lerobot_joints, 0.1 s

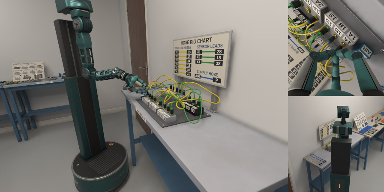R joints -16 -8 106 -39 -28 -93, 523 134 967, 65 45 -61, -74 57 -36, 3, tips 0 -10 151, 8 4 149, -9 5 152. Torso joints 789. Base. Camera 1156 -603 1230, -63 71 -30, 76 65 -6
{"j1.pos": -16.4, "j2.pos": -8.0, "j3.pos": 105.9, "j4.pos": -39.5, "j5.pos": -27.8, "j6.pos": -93.4, "grip.pos": 2, "thumb_x.pos": 0.0, "thumb_y.pos": -10.3, "thumb_z.pos": 151.5, "index_x.pos": 7.5, "index_y.pos": 4.3, "index_z.pos": 148.8, "middle_x.pos": -8.9, "middle_y.pos": 5.1, "middle_z.pos": 152.2, "t1.pos": 789.1, "forward.pos": 0.0, "left.pos": 0.0, "turn_left.pos": 0.0}

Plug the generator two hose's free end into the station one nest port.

{"j1.pos": -16.5, "j2.pos": -7.7, "j3.pos": 104.3, "j4.pos": -40.8, "j5.pos": -27.3, "j6.pos": -92.0, "grip.pos": 0, "thumb_x.pos": 0.0, "thumb_y.pos": -7.2, "thumb_z.pos": 150.0, "index_x.pos": 7.4, "index_y.pos": 4.5, "index_z.pos": 149.0, "middle_x.pos": -2.1, "middle_y.pos": 1.3, "middle_z.pos": 148.7, "t1.pos": 788.7, "forward.pos": 0.0, "left.pos": 0.0, "turn_left.pos": 0.0}
